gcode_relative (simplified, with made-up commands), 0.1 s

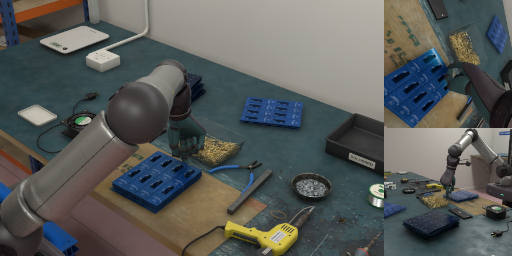R 515 1 46, -38 -32 -87, 84 28 -47, 0, tips 33 78 94, 29 109 121, 5 40 64, -10 37 59, -22 38 54. Base. Camera -263 -746 821, 63 57 -53, 67 -74 -1

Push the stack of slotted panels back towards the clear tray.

G91 G1 X-0.1 Y-0.1 Z-1.8
